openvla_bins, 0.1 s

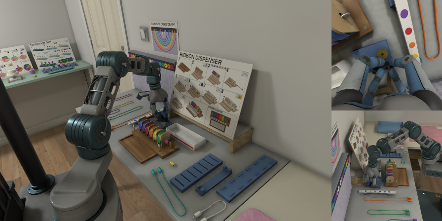R -21 25 1185, 19 88 43, 54 -46 70, 23, tips 0 -21 157, 21 0 157, 0 21 157, -21 0 157. Base. Camera 605, -9 -88 -46

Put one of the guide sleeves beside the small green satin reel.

128 128 128 128 128 128 24 128 130 128 126 128 128 128 126 128 130 128 128 128 128 128
